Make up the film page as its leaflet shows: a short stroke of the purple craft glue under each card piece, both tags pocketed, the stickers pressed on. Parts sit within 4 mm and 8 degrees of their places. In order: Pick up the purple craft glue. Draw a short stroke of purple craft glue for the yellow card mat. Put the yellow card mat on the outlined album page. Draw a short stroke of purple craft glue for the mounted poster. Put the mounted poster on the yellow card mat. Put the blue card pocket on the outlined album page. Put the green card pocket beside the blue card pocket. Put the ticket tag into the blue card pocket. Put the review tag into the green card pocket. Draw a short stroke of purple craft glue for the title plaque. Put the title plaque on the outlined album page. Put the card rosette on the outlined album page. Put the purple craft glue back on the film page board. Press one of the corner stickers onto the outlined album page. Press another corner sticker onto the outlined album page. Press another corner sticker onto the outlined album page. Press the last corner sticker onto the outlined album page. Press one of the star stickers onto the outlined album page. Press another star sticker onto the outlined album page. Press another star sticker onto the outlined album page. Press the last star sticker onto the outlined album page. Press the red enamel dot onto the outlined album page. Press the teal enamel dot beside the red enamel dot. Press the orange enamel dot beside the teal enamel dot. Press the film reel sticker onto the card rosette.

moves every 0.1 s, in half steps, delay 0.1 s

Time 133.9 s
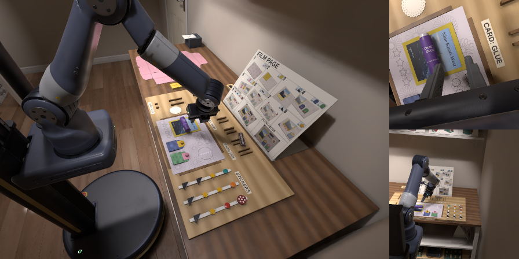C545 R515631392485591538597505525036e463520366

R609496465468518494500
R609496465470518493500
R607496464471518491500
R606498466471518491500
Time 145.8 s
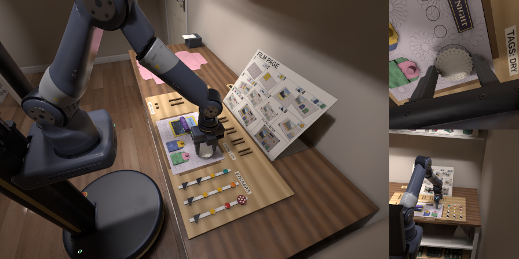C545 R517641360499600500595501530058e462519361

R499516502
R497516501
R498510499
R498506499
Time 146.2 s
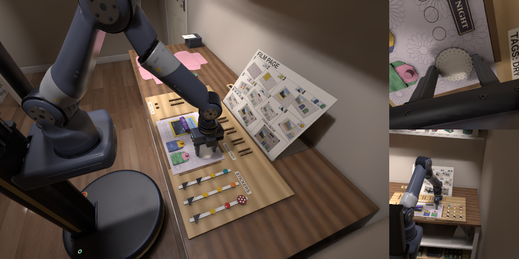C545 R517644360499600500595501530058e463520362

hold
hold
R498500499500500500510
R498500499500500500507
hold
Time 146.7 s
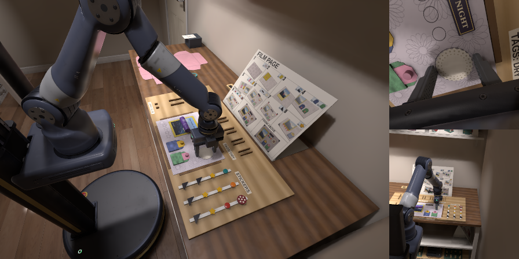C545 R517644360499600500595501530065e464521361

hold
R498496499
R498488499
R498484499
hold
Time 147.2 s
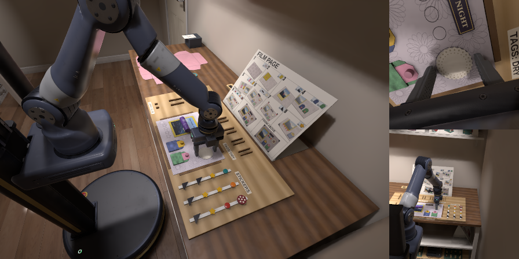C545 R517643360499600500595501530065e462520361

hold
hold
R500500500500500500470
R501500498
R501504498
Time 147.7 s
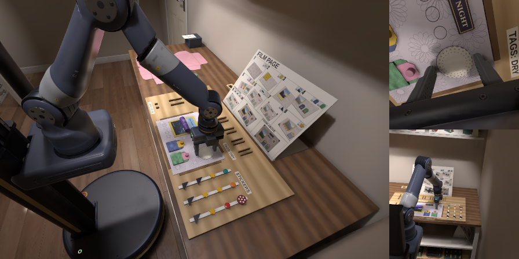C545 R517642360499600500595501530054e463520361

R499508497
R498510499
R498508499
hold
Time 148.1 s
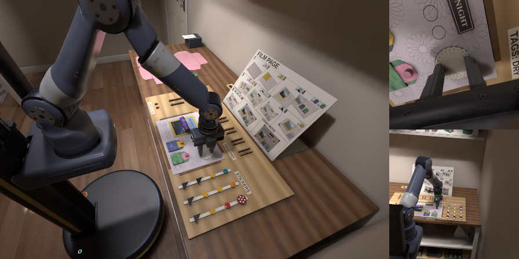C545 R517644360499600500595501530035e463520361

hold
R498494499
R498486499
R500486500
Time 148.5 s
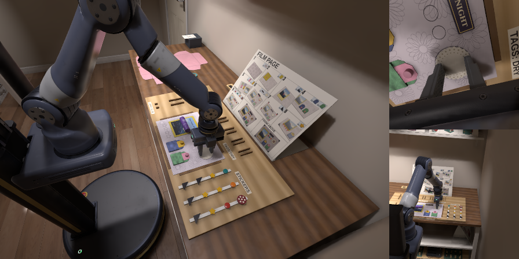C545 R517643360499600500595501530035e463520361

hold
hold
R498498499
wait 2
R496476505498500499505
